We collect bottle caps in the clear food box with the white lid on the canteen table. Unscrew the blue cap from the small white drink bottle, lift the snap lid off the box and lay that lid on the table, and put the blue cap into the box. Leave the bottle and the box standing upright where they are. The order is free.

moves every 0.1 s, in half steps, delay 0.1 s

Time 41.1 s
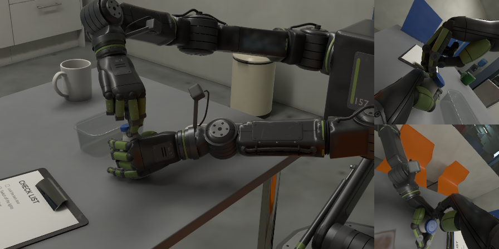C526 R478614477500600499546499411000t512566609i522546622m507559627r490543556l478542551e509590551 L467631488425527560562501578000t516453618i522449624m505457620r489457618l473418610e594612472

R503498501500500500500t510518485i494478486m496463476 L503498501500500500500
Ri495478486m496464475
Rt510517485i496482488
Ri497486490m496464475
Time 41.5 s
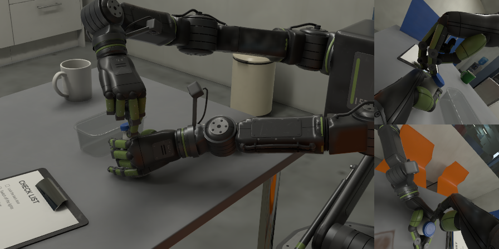C526 R478614476500600498546498411000t512566609i520540619m507559627r490543556l478542551e509590552 L467631490425529560563501578000t516453618i522449624m505457620r489457618l472418610e593611472

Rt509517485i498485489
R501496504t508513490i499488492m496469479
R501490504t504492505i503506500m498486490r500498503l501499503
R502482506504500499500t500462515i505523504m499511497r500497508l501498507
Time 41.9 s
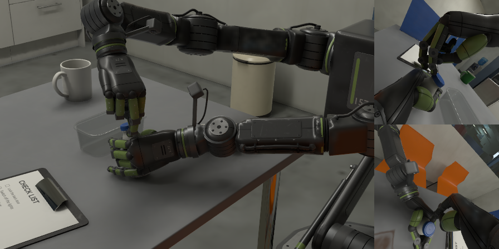C526 R478613476499600498546498411000t511565609i520541619m506559627r490542557l478541552e509589551 L467631489425528560563501578000t516453618i522449624m505457620r489457618l472418610e593611472

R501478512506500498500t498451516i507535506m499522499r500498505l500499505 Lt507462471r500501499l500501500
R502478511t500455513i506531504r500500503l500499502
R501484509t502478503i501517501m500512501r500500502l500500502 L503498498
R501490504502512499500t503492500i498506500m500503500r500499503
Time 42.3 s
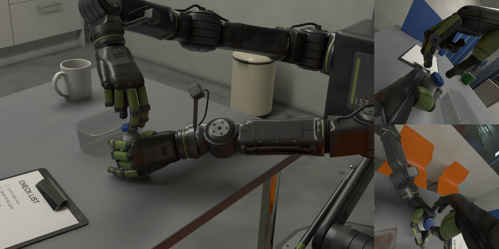C526 R477609478500600500546500411047t511517625i528577624m506580626r490541563l479539557e511586549 L467631489425527560563501578000t516453618i522449624m505458620r489458617l473419610e594612472

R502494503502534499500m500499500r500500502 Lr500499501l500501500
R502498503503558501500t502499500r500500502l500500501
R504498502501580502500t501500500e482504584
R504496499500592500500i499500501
